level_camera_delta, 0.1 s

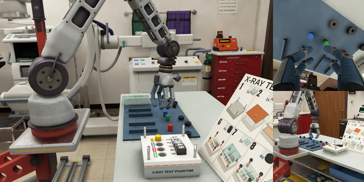R 104 325 946, -12 99 -8, 52 -1 -85, 29, tips 18 -23 147, 18 23 147, -18 22 146, -18 -22 146. Base. Camera 405, -1 26 97, 100 3 0

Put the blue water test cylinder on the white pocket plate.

R506510531501515498501t500500500i500501500m500499500r500500500 B500500500
